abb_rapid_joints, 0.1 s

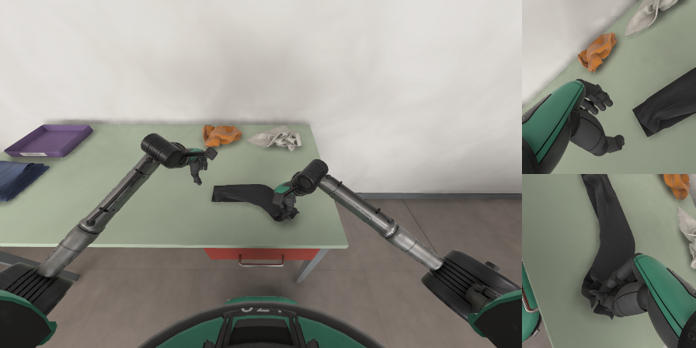R joints 28 32 -46 107 37 -80 12, 409 -89 852, -23 -17 -96, 77 58 -29, 0, tips 14 37 125, 22 50 126, 3 50 127, -13 47 121, -28 49 109. L joints 23 38 -26 113 24 -80 35, 500 206 938, -1 0 -100, -100 0 1, 52, tips 15 -13 124, 21 -80 125, 4 -81 125, -13 -81 121, -28 -83 110. Torso joints 334. Base. Head 0 46. Camera 99 0 1389, 66 0 -75, 0 -100 0
T_ROB_R: MoveAbsJ [28.1,32.4,-46.0,107.0,37.3,-80.2,11.7], vmax, fine, tool0;
T_ROB_R: g_MoveTo 0.0;
T_ROB_R: Set_thumb [13.9,37.3,124.6];
T_ROB_R: Set_index [22.1,50.4,125.7];
T_ROB_R: Set_middle [3.1,50.0,126.7];
T_ROB_R: Set_ring [-12.6,47.1,121.5];
T_ROB_R: Set_little [-28.0,49.4,109.2];
T_ROB_L: MoveAbsJ [23.0,38.1,-26.3,112.7,24.5,-79.8,34.6], vmax, fine, tool0;
T_ROB_L: g_MoveTo 52.4;
T_ROB_L: Set_thumb [15.3,-12.9,124.2];
T_ROB_L: Set_index [20.9,-80.1,125.0];
T_ROB_L: Set_middle [4.0,-80.7,124.9];
T_ROB_L: Set_ring [-12.8,-80.6,121.4];
T_ROB_L: Set_little [-27.7,-83.3,109.6];
Set_torso [334.1];
Set_base [0.0,0.0,0.0];
Set_head [-0.1,45.8];

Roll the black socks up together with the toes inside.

T_ROB_R: MoveAbsJ [31.3,29.5,-47.4,103.2,38.1,-85.1,11.5], vmax, fine, tool0;
T_ROB_R: g_MoveTo 0.1;
T_ROB_R: Set_thumb [21.2,81.1,98.8];
T_ROB_R: Set_index [17.9,25.0,112.3];
T_ROB_R: Set_middle [5.1,35.0,117.4];
T_ROB_R: Set_ring [-12.5,47.4,121.7];
T_ROB_R: Set_little [-27.9,50.2,109.2];
T_ROB_L: Set_thumb [15.3,-12.3,124.3];
T_ROB_L: Set_index [20.9,-80.5,124.7];
T_ROB_L: Set_middle [4.1,-80.8,124.9];
T_ROB_L: Set_ring [-13.4,-80.5,121.5];
T_ROB_L: Set_little [-27.6,-83.2,109.7];
Set_base [0.2,-0.2,0.0];
Set_head [0.0,45.8];
